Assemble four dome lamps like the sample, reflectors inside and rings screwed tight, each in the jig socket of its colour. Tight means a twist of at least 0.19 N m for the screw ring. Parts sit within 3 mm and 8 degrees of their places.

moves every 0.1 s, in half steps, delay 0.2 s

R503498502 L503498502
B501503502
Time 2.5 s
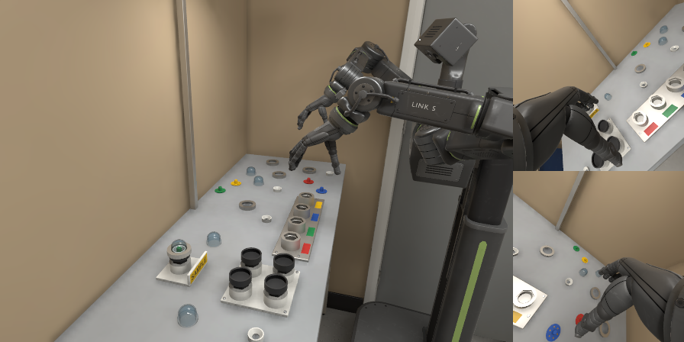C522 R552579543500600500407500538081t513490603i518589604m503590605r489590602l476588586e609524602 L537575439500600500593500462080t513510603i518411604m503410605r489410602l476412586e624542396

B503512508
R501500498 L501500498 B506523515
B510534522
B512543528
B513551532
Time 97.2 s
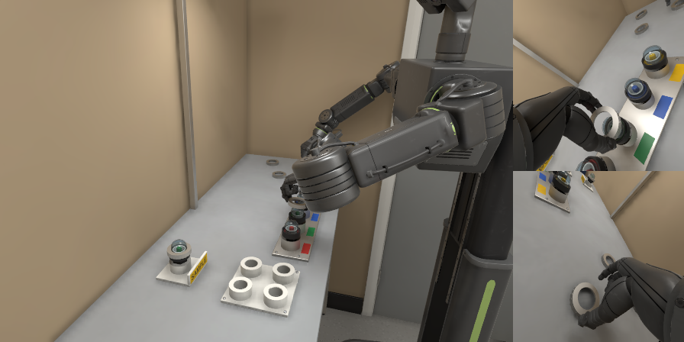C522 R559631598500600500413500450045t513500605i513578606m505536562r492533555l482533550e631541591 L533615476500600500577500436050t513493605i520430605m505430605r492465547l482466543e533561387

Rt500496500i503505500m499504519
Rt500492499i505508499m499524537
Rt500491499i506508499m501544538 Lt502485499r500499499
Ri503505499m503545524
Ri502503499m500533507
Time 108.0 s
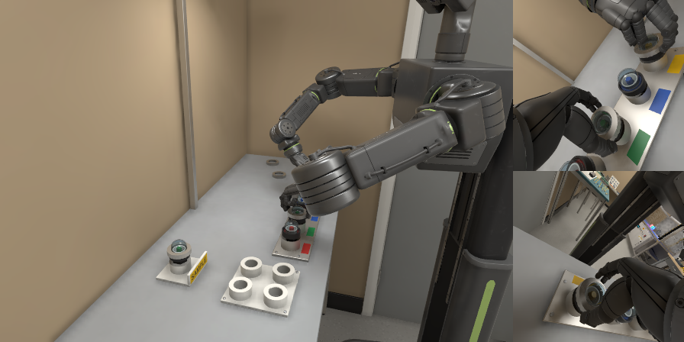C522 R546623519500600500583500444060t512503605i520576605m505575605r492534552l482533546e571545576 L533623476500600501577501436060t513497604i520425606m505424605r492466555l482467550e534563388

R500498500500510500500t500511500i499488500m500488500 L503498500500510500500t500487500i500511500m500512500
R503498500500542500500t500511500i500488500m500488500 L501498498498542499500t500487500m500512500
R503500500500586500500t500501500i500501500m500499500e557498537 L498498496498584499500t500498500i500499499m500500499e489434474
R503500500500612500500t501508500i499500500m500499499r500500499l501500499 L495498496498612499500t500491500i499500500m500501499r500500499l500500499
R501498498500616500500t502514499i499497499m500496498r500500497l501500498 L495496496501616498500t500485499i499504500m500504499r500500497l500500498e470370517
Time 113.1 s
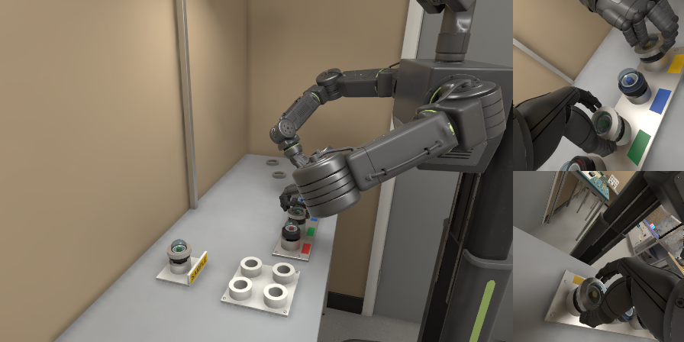C522 R546623519500600500582500443058t513504604i520574605m505574605r491534555l482533550e571546577 L533623476500600500577500436058t512496604i520426605m505425605r492467555l482468550e534563388

R501500498502594501500t500505500i500499500m500499499 L498500496498596499500t501496500i499501500m500500499
R500500497500616500500t501513500i499498500m500498499r500500498l500500498 L495498496498616499500t501489500i499502500m500502499r500499499l500499499
R500498497500616500500t502519499i499495500m500496499l501500498e581490542 L497496498501616498500t500482499i499505500m500504499r500500497l501500498e466366532
R501496496499604502500m500494499r500500497 L497494500504604498500i499509500m500507499
R501496496499582502500i499492499m500493498l501501498 L494494501503578500500m501508499r500500498l501500498e473340610
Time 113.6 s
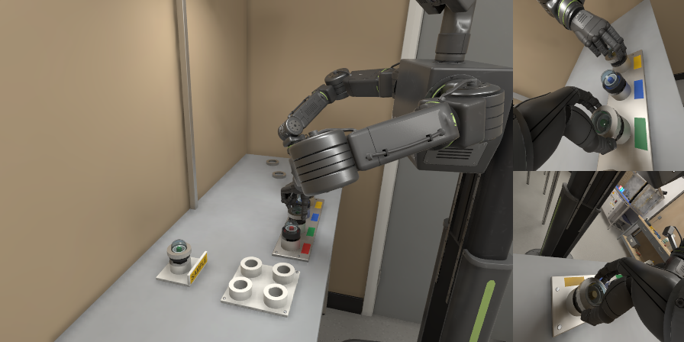C522 R546623519500600501541501409052t513507605i520571605m505571605r492534555l482533549e580546582 L533623476500600498531498405052t513493604i520428605m505429605r492466555l482467549e532553385

R504498495497560500500r500500498 L492494501502552504500t501484498r500500498l501500498e488426563
R504498495497544500500m500494499r500500498l500500498 L499496502502540504500r500500498e499510504
R502498494499540502500r500500498l500500498 L512498501502540501500r500500498l500500498
R502498494500538500500 L514498501501540498500e506576465
R502500494500538500500i499494500r500500498l500500498 L514498501501540498500r500500498l500500498
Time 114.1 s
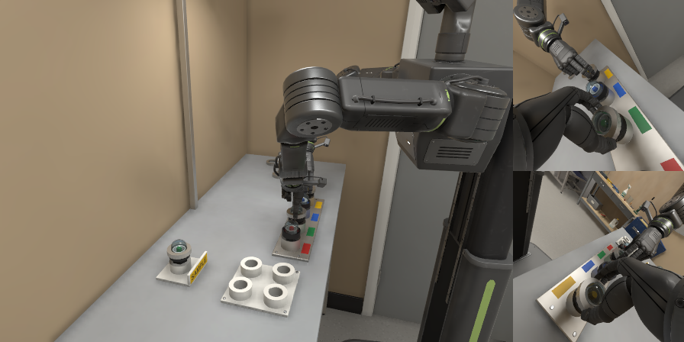C522 R546623519500600500485500401051t513507605i520570605m505570605r492534551l482533546e593544588 L533623477499600499477499403051t513493604i520430606m505430605r492467551l483467546e527534396

R504500495500538500500 L515498504501540498500
R501498496500556500500 L512500501501556498500
R495496496500580500500r500501498l500501499e538528506 L504502498501580498500
R491496498500600500500e548552503 L499504494501602498500i500505499m500504499r500499499l500499499
R499504502500618503500e546566499 L498506493501618498500e493536580
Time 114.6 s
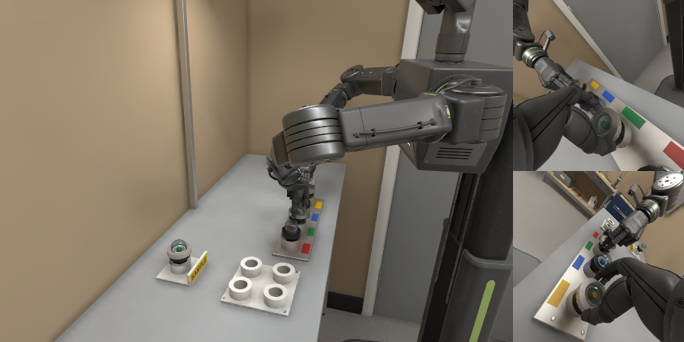C522 R546623519501600501455501411051t512506605i520569605m505570605r492534549l482533544e597544589 L534623477499600499448499415051t512495604i519431606m505432605r492467549l482467544e528544393

R505510504499624504500 L496508495501622498500e492518598
R505508504498592506500t503518498r500501499l500501499 L498508496500588497500
R502506501499550504500 L500506497498548499500i500507500m500506499r500499499l500499500
Rt505516498m500493499
hold
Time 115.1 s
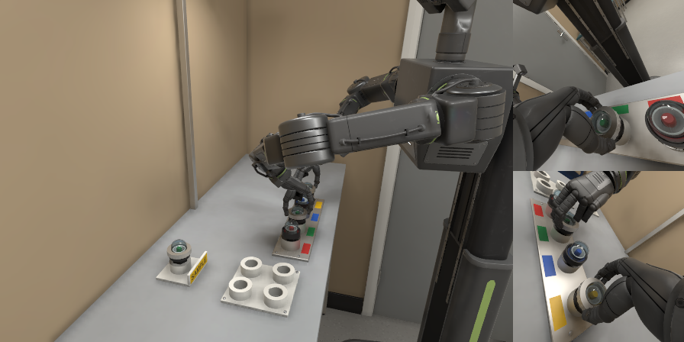C522 R546623519500600499405500469051t513508605i520571605m505571605r492535547l482535543e604555589 L533623476501600501403501477051t512493604i520430605m505430605r492466548l482466543e527551408

hold
R501502498t502512499i499494500m500495500r500501500 L501502496499498502500t501487500i500505500m500505500r500499500
R501498498503490500500t500504500i500498500m500498500 L501498496499488502500t500496500i500502500m500502500
R498496499501454498500t499500500i500501500m500501500r500499500 L501496496499454502500t500501500i500499500m500499500r500501500
R497496498501416498500t500499500i500501500m500501500r500499500 L501498496499418502500t500501500i500499500m500499500r500501500e503486435
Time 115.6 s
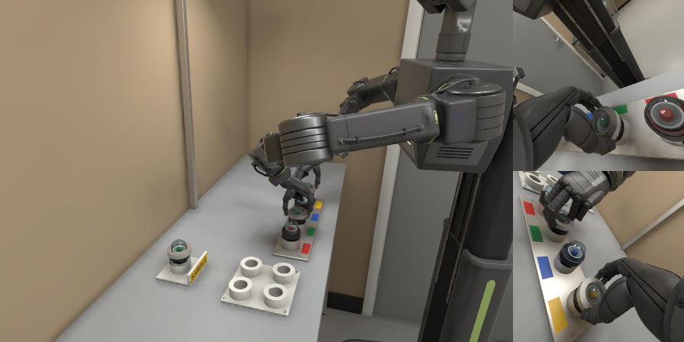C522 R546623519500600499405500470051t514507604i520571605m505571605r492536547l482535542e604556589 L533623476501600500402501478051t512494604i520430605m505430605r492465547l482465543e527551409

R497494498501392498500t500498500i500502500m500502500 L502496497500392500500t500502500i500498500m500498500
R496492495499384502500t500498500i500503500m500502500 L506496499502384501500t500503500i500498500m500498500
R498494493499388502500t499497500i500504500m500503500 L507494500502388501500t500504500i500496500m500497500e504446448
R499494494498410503500 L506494502503410500500
R501496496496432502500i500501500 L502494501503432500500t501501500r500501502l500501503
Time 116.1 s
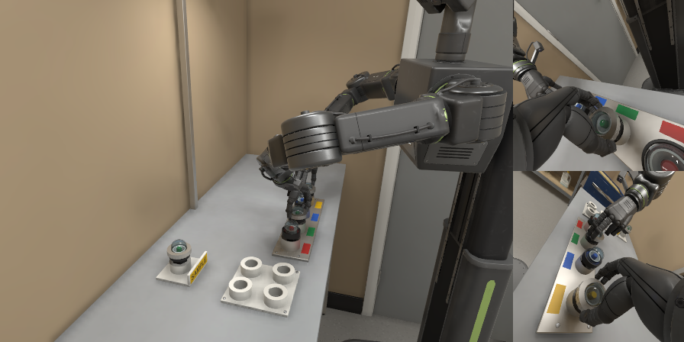C522 R545623519501600501443502418057t514504604i520574605m505573605r492535547l482535542e603550590 L533623476499600499436499423057t512497604i521427605m505427605r492465548l482465543e528547397

R505498496497448500500 L499496502503448500500t501499500i499500500r500501505e495436524
R505498496498454499500r500500501l500500501 L496498502502456501500r500500504l500501505e494412555
R504500498500456500500 L500498500501460498500r500500503e497424555
R504500498500456500500t500501500 L500498500500460497500l500501503
R504500498500446500500r500500501l500499501 L503498500500448497500r500500502l500500501
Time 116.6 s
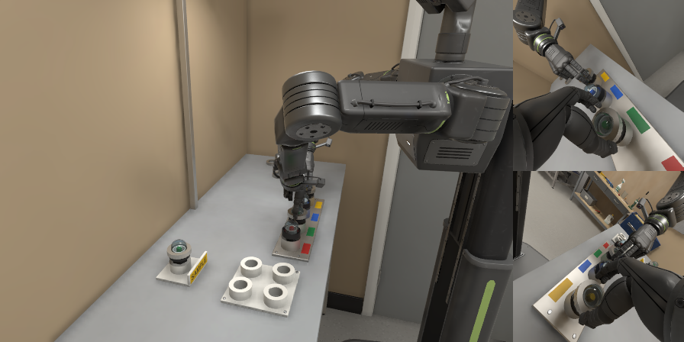C522 R546622518500600500488500401062t513502604i520576605m505575605r492535548l481535543e597550588 L533622477499600500479500402061t512498604i520424605m505425605r492466552l482467547e527532397

R502500501503416500500e441512476 L495498494500414500500l500500501
R500502503503386500500r500500502l501499502e411506462 L486498489500382503500
R502502501500364500500r500499504l501499502e392500447 L490500490501360506500t500498501r499500501e537652460
R502502501500370500500l501499503e390482443 L502504494504366505500e524614511
R502500501501412498500t499501500r500499504l501498503 L507502498504410505500r500500501
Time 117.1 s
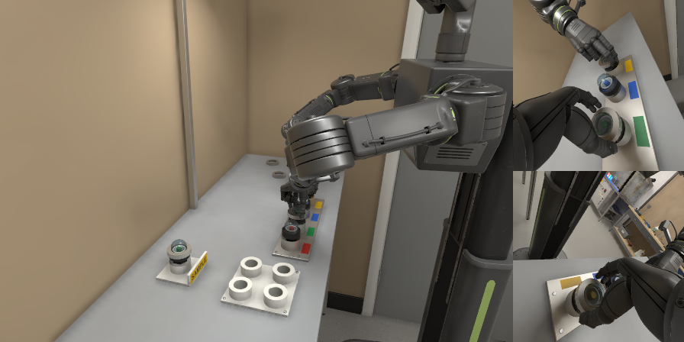C522 R546623519500600500546500411061t513502604i520576605m505575605r492535549l482534545e587552584 L532622476502600498535498406060t513498604i520424605m505425605r492466554l482467549e530547387

Rr500500503 L507500500502456504500r500500501
Rl500500501
R503500500l500500501
Rr500500501l500500501
Rt500505500i500496500m501496500l500500502 L501500498500502500500t500499499i500504500m500504500
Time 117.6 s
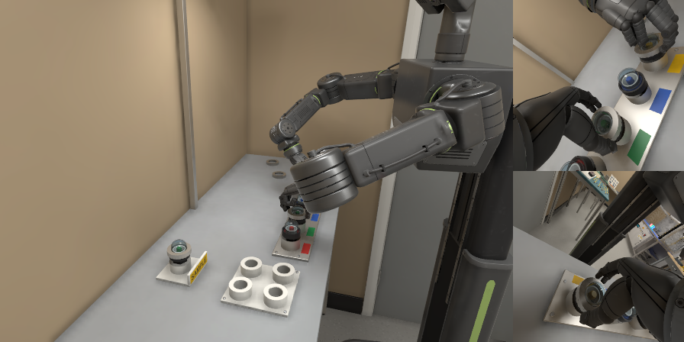C522 R546623519500600500582500443060t512503604i520576605m505575605r492534554l483532548e573550577 L533623476500600500577500436059t512497605i520424605m505425605r492466555l482467550e533562389

R501500498500506500500t500510500i500490500m501490500e500490503 L503500500500508500500t500493499i500509500m500510500
R501500498500524500500t500513500i500488500m500488500e507488508 L503500500500526500500t500490500i500512500m500512500
R503498500500568500500t500499500m500494500 L500500497500566500500t500497500i500505500m500506500
R503498500502606501500t501506500i499499500m500499500 L496498495498604499500t501493500i500501500m500501499l501500500e484408478
R501498498500624500500t501513499i499498500m500497499r500500498l500500498 L498496496498624499500t501486500i500503500m500503499r500500498l501500498
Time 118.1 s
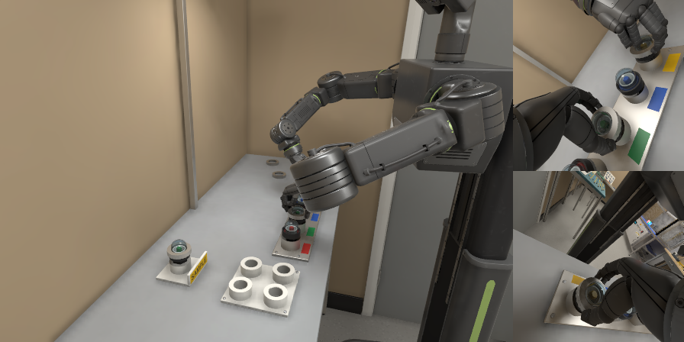C522 R546623519500600500577500437052t512506604i521570605m505570605r492534555l482532550e573548577 L533623476500600500570500429052t512495604i520430606m505430606r492466555l482467550e533561388

R500498497499624502500t502520499i499496500m499495499 L501494498502624497500t500483499i499507500m500506499
R500498497497598500500t502518499i499494500m499493499r500500497l501500498 L497494500504594498500t499486499m500508499r500500497e471324610
R502496497497564500500i499492500m500492499l501500498 L490492500504558501500t500486498i499509499m500510498l500500498
R502498497497538500500i499492499r499500498 L492494501502532504500r500500498
R502498494499526502500r499500498l500500498 L499496502500524503500t500484498m501508498r500500498l500500498e506428589
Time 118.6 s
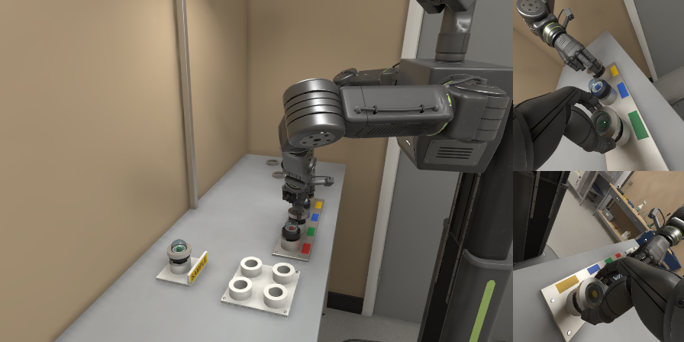C522 R546623519501600501506501400051t513507605i520571606m505571605r492534553l483532548e589547586 L533623476501600500495500400051t513493605i520429606m505429605r492466553l482467548e527535394

R502498494500524500500r500500498l500500498 L506498499502522501500m501506499r500500498l501499498e506460556
R502498494500522500500 L510498497498524499500e504480535
R504500495500522500500i499494500r500500498l500500498 L510500497498524499500t498483499i500505500r500500498l500499498e502490521
R504500495499522502500 L510500500498524499500e500500520
R504500495500524500500 L510500500498524499500e500500517
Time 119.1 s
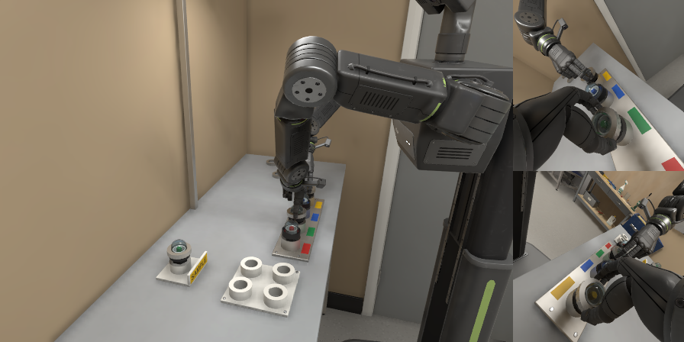C522 R546623519501600500484500401051t512506605i520569605m506570605r492534550l482533545e594546588 L533623477500600500475500403050t513494604i520431605m505431605r492466550l482466545e528519411

R504500495500524500500t502518498r500501498l500501499 L510500500500524500500t500483499r500499499l500499499
R504500495500524500500 L510500500500524500500
R504500495500522500500 L509498502500524500500
R501498496500532500500 L508498503501534498500
R497498498500560500500 L504500501501562498500t502482499r500499499e497520518
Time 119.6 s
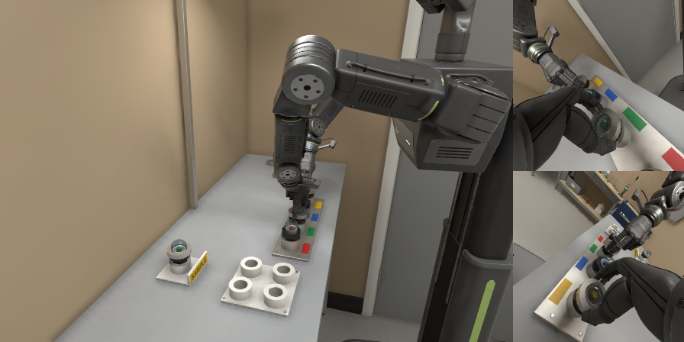C522 R546623519501600500468501405051t511506604i520569606m506569605r492534548l482533543e596546589 L534623477500600500460500408050t511495604i520431605m505431605r492466548l482465543e528519413

R491496498500588500500e536532505 L500502497501588498500e491546516
R496500499500610500500e544556501 L496506495500610500500m500504500e487570510
R503508502500626503500 L495510494500624500500r499499499e489594519
R505508504499608504500t504518499m499494499r500501499l500501500 L493512492500604500500e493586517
R503506502500568507500 L495510494500562500500m500504499e496558515
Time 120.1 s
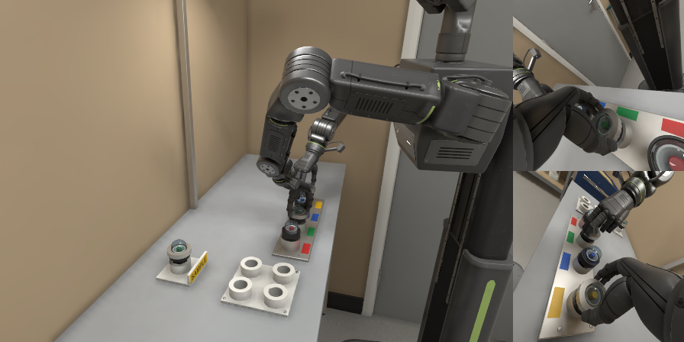C522 R545623519503600501423503436051t511506604i520569606m506570605r492534548l482534543e602550590 L534623477500600500417500445050t513495605i520432605m505432605r492465547l482465543e527524417

R502504501499528504500 Lm500505499e500526507
L500508497499506502500
hold
hold
L501506498e497524488
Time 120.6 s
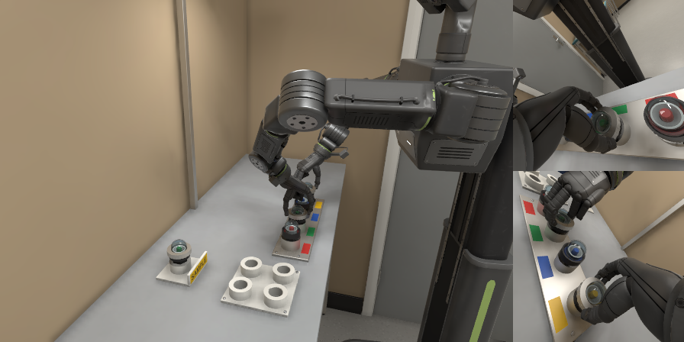C522 R546623519500600499404500471051t513507605i520570606m505571605r492535547l482534543e605556589 L533623476501600500402501479050t513493605i520430605m505430605r491464547l482465543e526534419

Rt501517498i499492499m500492498r499501500l500501499 Lt499484498i499507499m500508499e498548469
Re501506498 Le499572454
Le504584451
L501506498e509592457
Le516594462
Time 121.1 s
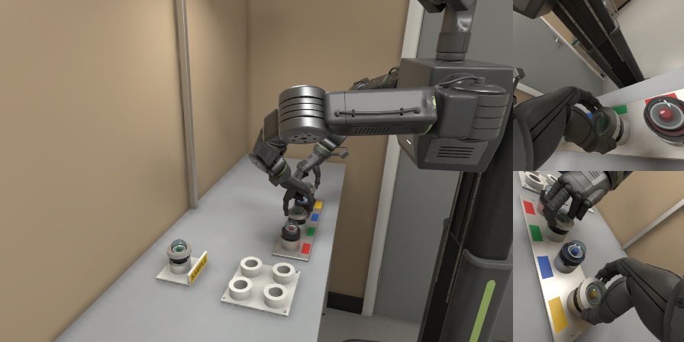C522 R546624519500600499404500471051t513507604i520570605m505570605r491536547l481535542e605556588 L533623476501600500402501479050t513493604i520430605m505430604r491464547l482465543e526540415

Le523598469
Le525592479
hold
Rt500517499
hold
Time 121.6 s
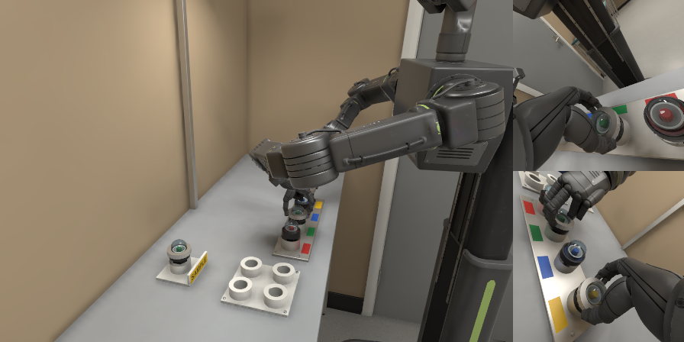C522 R546624519500600499404500471051t513507604i520570605m505571605r491536547l481535542e605556589 L533623476501600500402500479050t513493604i520430605m505430604r491464547l482465543e529559406

hold
hold
Le494482505
Le485456514
Le480432520
Le481424526
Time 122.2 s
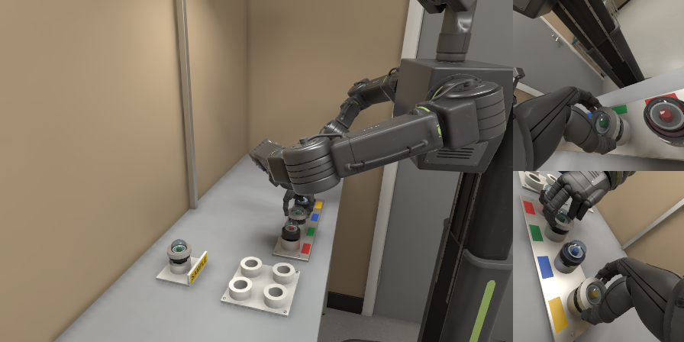C522 R546624519500600499404500471051t512507605i520570605m505571604r491536547l481535542e605557588 L533624476500600500402500479050t513493604i520430605m505430604r491464547l482465543e530561406

Rt500516499m501493500 Lt499484499i499506500m501506500e485424531
R503500500t500508500i500497500m500496500 L500502497t499493500i500503500m500503500e491442526
R503496500502496501500t500499500i500501500m499500500 L500498497500496500500t500501500i500499500m499500500e496470512
R500494500501470498500m500501500 L501496498500470500500m500499500e499488482
R497494498501430498500t500498500i500501500m500501500 L501496498500432500500t500502500i500499500m500499500
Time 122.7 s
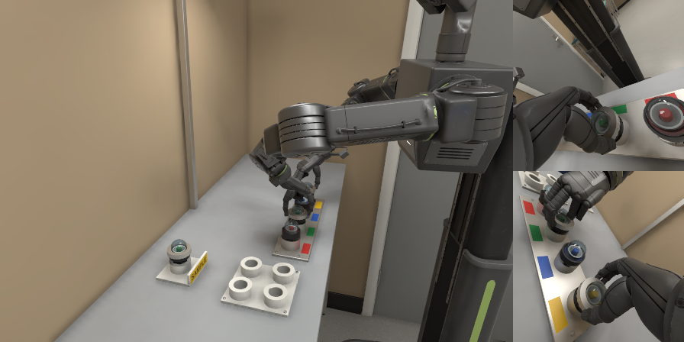C522 R546623519500600499404500471052t512507605i520571605m505571605r491536547l481535542e605557589 L533624476500600500402500478051t513494604i520430605m505429605r491464547l482465543e526546411

R495492496501398498500t500498500i500502500m500502500 L501496498502400501500t500502500i500498500m500498500
R496492495499386502500t500497500i500503500m500503500 L503494500502386501500t500503500i500497500m500497500
R498492493498384503500 L504494501502384501500i500497500m500497500
R499494494496402502500t500499500i500502500r500499503l500499503 L504494501503402500500i500497500m500498500r500501501l500501501
R501494496496428502500e463494493 L504494501504428498500l500500502
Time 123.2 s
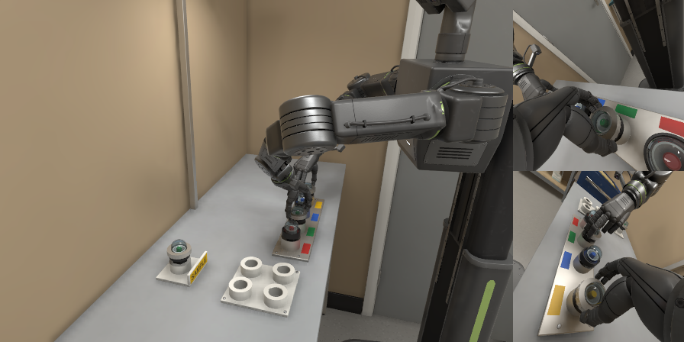C522 R545623519501600501444502417059t513503605i520575605m504575605r491536547l481535542e603551590 L533623476499600499437499422059t513497604i520426605m505426605r491464547l482465543e526539399

R502496497497450500500 L502496501503452500500t500499500r500501505l500501503
R502498497500462500500r500500503l501498502 L503498500501462498500t500499500l501502505
R505500496500464500500m501500500r500500502l501499502 L501500498500466500500
R505500496500464500500l501499502 L501500498500466500500
R504500498500464500500r500500502 L500498500502466501500r500500502e507448555
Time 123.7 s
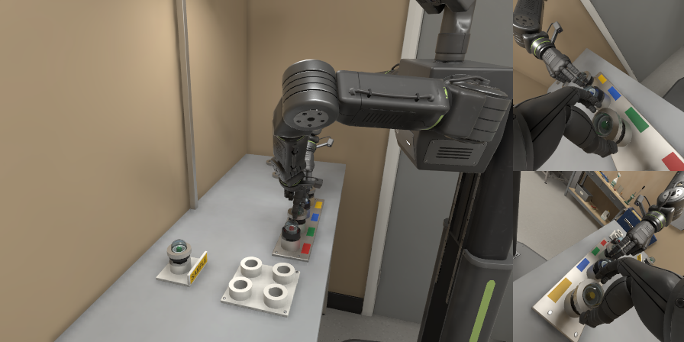C522 R545622519500600500481500402060t513503605i520575605m505575605r491535551l482533546e598550589 L533622477500600500472500404060t513498604i520424605m505425605r491466551l482467547e527528401

R504500498500466500500l500500501 L500496500502464501500l500500501e505470534
R503500500500448500500t499501500l500500501 L496498499500448500500e504482515
R500500503503414500500r500499501 L491498496500412500500r500500501e500502500
R499502504503380500500e410510461 L493500492500380500500e492540477
R500502500500360500500l501500501e386492446 L503506490498362499500e486602455
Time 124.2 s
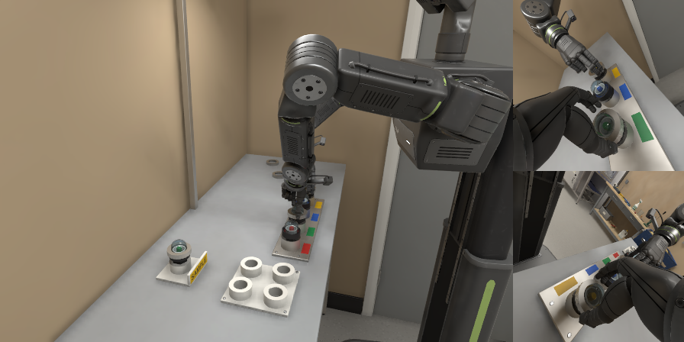C522 R546623519500600500514500401060t513502605i520575605m505575605r491535553l482533548e593551587 L533622478500600501504501400061t512498604i520424605m505425605r491466554l482467549e528519410

R501502498500376500500r500500501e392474445 L511510486496378499500t501497501i500500501r500501501e488630452
R501500498501422498500 L512508487496422499500t502496501e495602469
Rr500500501l500500501
Lt501500500
Lt500501500
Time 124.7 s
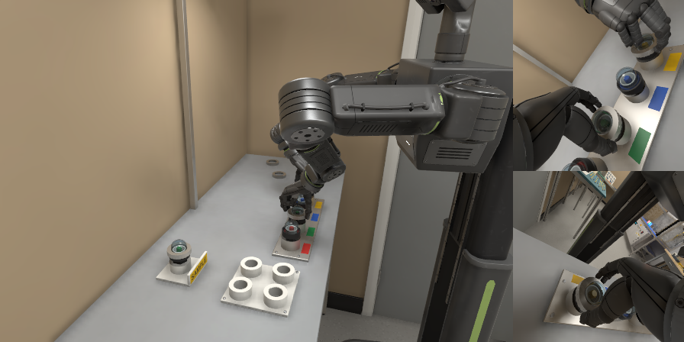C522 R546623519500600500581500442060t512503605i520575605m505575605r491534554l482533549e574550578 L533623476500600500575500434059t513496605i520424606m505425605r491466555l482467549e526535403

hold
Rr500500501 Ll501500501
Rt500502500i500497500m500498500 L500500497t500499500i500501500m500502501
R501498498500504500500t500507500i500491500m500492500 L501500498500504500500t500494500i500506500m500508501
R501498498500514500500t500511500i500487500m500488500e502490504 L504498498500514500500t500490499i500511499m500512500e504506481
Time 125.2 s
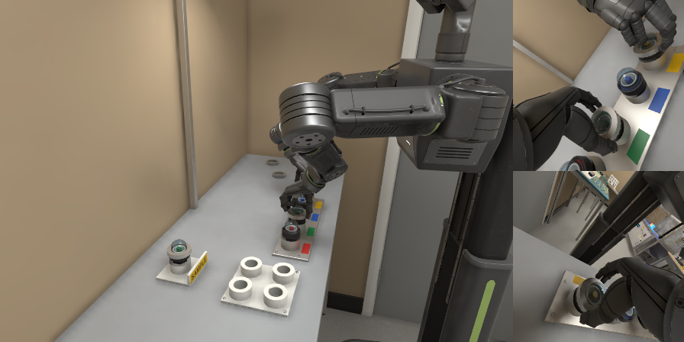C522 R546623519500600500582500443060t512503605i520575605m505575605r491534555l482533550e573549577 L533623476500600500576500435059t513497605i520424606m505425605r491467555l482467550e526537403

R501500498500554500500t500511500i500488500m500488500 L502498497500554500500t500490500i500510500m500512500e507504453
R501500498502596501500t501504500i500499500m500499500 L501500496501596498500t500499500i499499500m500501499
R501500498502630501500t502511500i499497500m500498499r500500498l500500498 L506498492501628498500t500492500i499500500m500503499r500499499l500500499
R501500498500642500500t502517498i498494499m499495498l501500498 L515496494503640500500t500486499i499504500m501506498r500500497l500500498
R502498497499636502500t502516499r500500497e589488538 L520492500503636500500i499508500m501509498
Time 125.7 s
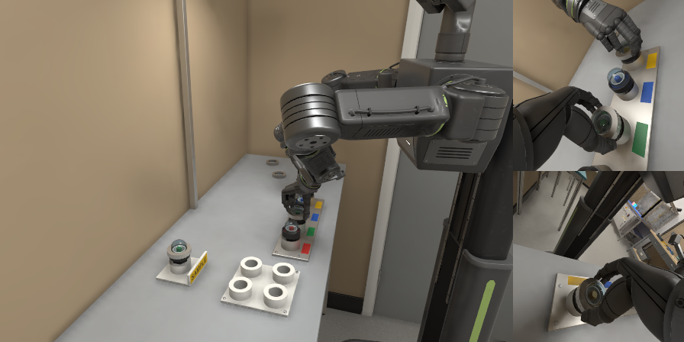C522 R546623519500600501557501418052t512506605i521570606m506570606r491534556l482533550e577548580 L533624476500600499548499412053t513494605i520428606m505429606r491467555l482467550e527537398

R504500495499628502500t501516498i499491499m499492499l501501498 L520488507501626498500t501487499i499510500m501512498r500500498l501500498e508416610
R502498494498620503500m500492499r500500498 L511492508498618499500r500500498l501500498e507454598
R495494494496614502500r500500498l500500498e559514514 L498498503498614499500t501484499i500506500m501508499r500500498e502502568
R491492496496612502500e554536508 L487508498497612500500t499482498m500505499r500500498l500500498e493544540
R496500499499618502500i499493500m500494499r500500498l500500498e550558500 L486514495497618500500t498483498r500500498l500500498e488576523
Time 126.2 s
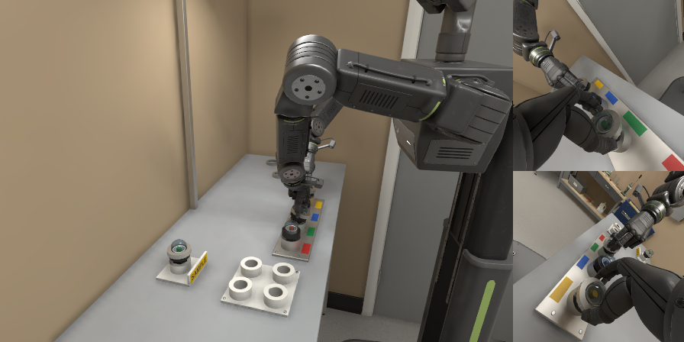C522 R546623519501600502463502407051t512506604i520570605m505570605r491534552l482534547e595545589 L536622477500600501454501411048t514494605i519435606m505432605r492466552l483467547e528519412

R503508502500628503500 L488516493499624502500t496484499m500506499r500500498e488598523
R505506504498606506500 L490518493497600500500t495486499i500502500r500499498l500499498e493588520
R502504501497564508500t504517499r500501498l500501498 L492516494t498487499i500502499
L495516496499520502500t500490499
Lt500496500i500502500m500508499r500499499l500499499
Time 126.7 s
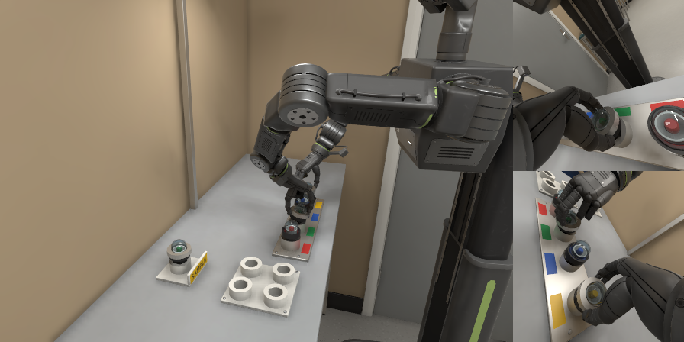C522 R546623519501600500406501465051t511507604i520570605m505571605r492534550l482534545e604555589 L534622476501600500403501474047t513489604i520431606m505428606r492466549l482466544e526531418

Rt502515499i499491499m500492499r500501498l500501499
Lt500494500m500509499r500499500l500499500
Lt500493500i499504500m500510499e498520489
Re501504498 Lt500492499i499505500m500511499e497546470
L498508499499500504500t500491499e499570457
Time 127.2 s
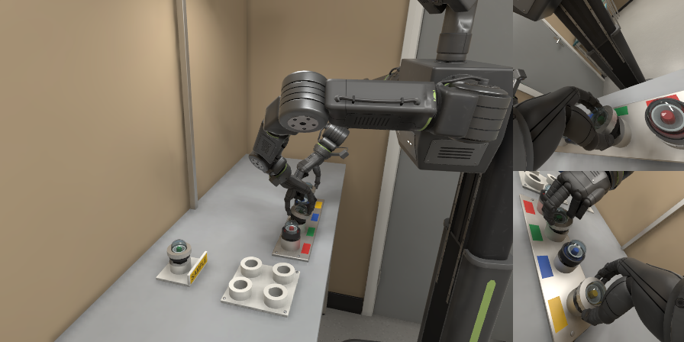C522 R546624519500600499404500470051t512507604i520570605m505570605r492536547l482535542e605557589 L534623476502600500402502479046t513487605i520430605m505427605r492465548l482465544e526535418

Lm500512499r500499499e503582455
Lt500488498i500508499m500514498l500500499e511590456
Le516594462
Le522594467
L494508498e525588476
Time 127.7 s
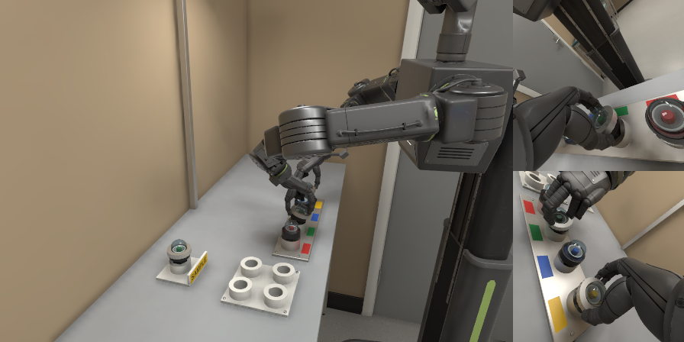C522 R546624519500600500404500470051t512507604i520570605m505570605r492536547l482535542e605557588 L534623476502600500402502480045t513487604i520431605m505427605r492464547l482465543e526547411

Le520562487
hold
hold
L495508496
hold
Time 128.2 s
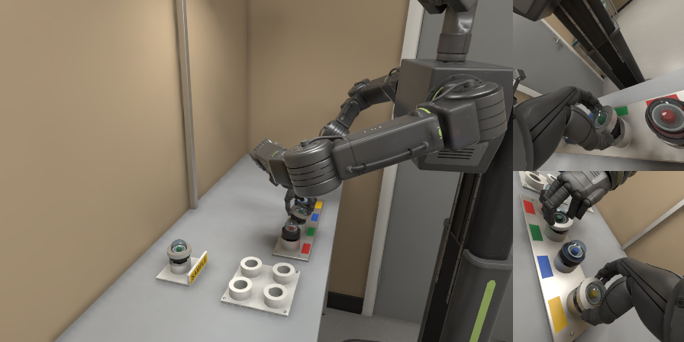C522 R546624519500600500404500470051t512507604i520570605m505570605r492536547l482535542e605557588 L534623476502600500402501480045t513487604i520430605m505427605r492464547l481465543e530563406

hold
Le495484504
L497508498e486458509
Le480434517
Le480422520
Le483422530
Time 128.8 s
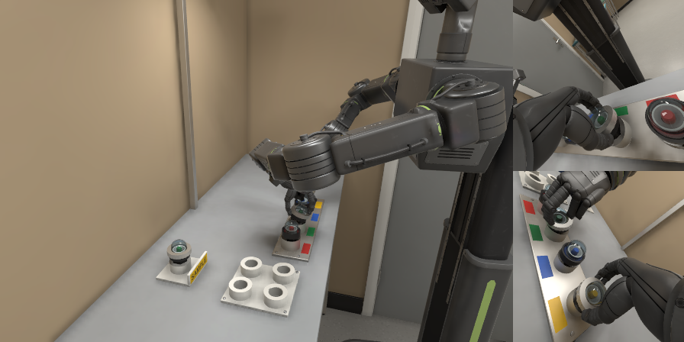C522 R546624519500600500404500470051t512507604i520570605m505570605r492536547l482535542e605557588 L534623476502600500402502480045t513487604i520431605m505427605r492464547l481465543e529560406

R501502498t501510500i499495500m500495500 Lm500514499e489432529
R503500500501498498500t500502500i500499500m500499500 L492504497500496503500t500495500i499503501m500509500r500501501l501501502
R501496498501484498500t500499500i500501500m500501500 L492502497500482503500t500505501i500497501m500501501r500502505l500501503
R498496499501448498500t500498500i500501500m500501500 L494500498499446504500t500510500i500494500m500498500l501502506
R495494496501410498500t500498500i500501500m500502500 L498502499499410504500t500511500m500498500
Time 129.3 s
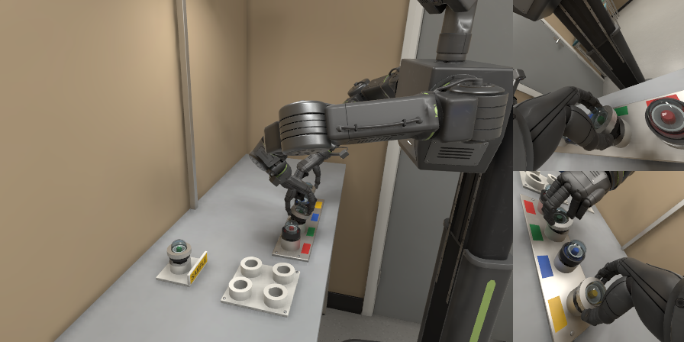C522 R546623520500600500405500469052t513506604i520571605m505571605r492536547l482535542e605557588 L534623476502600500402502479046t513487604i520430605m505427605r492464548l482466544e526546411

R495492496500388500500t500497500i500502500m500502500 L502500501499388502500t500507500i499496500r500500502
R496492495499384502500t500497500i500503500m500503500 L503498502502380501500i499497500r500500502
R499492494496394502500t500498500r500499502l500499501e461482496 L503498502502390501500l500500501
R500494493496418502500r500498505l500498504e460490493 L500498503503416500500m498502501r500500502l500500501
R502496494494440501500r500500504l500499503 L500498503503440500500i500501500
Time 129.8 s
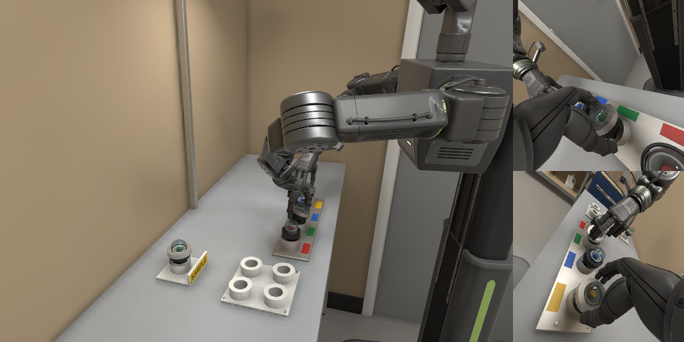C522 R545623519501600502446502416059t513503604i520574605m505574605r492536547l482535542e603551590 L534623476500600499438499422062t513497605i520423605m506423605r492466553l482467549e526540400

R504498495497456500500t500501500r500499503l501499505 L502498501503456500500
R505500496498462499500r500500502 L501498498502462501500
R504500498500464500500l501499503 L501498498500462500500i500501500
R504500498500464500500r500500502 L500498500500464500500e506448556
R504500498500462500500l500500501 L499498502500464500500e506466539
